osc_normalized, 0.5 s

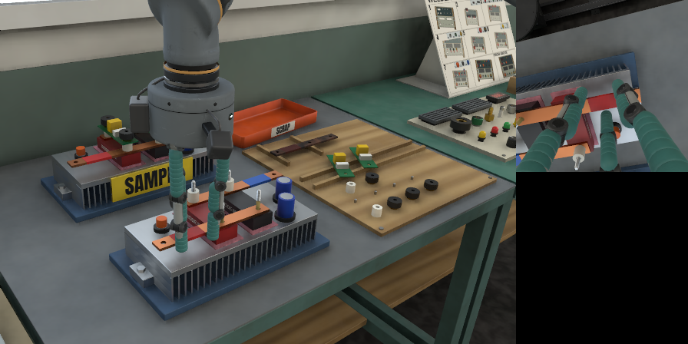R 495 -379 94, 0 1 -100, 87 50 1, 40. Camera 829 139 494, -58 -68 -45, -78 63 6

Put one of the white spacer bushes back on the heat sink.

[-0.107, -0.018, 0.372, -0.005, -0.004, 0.082, 0.38]
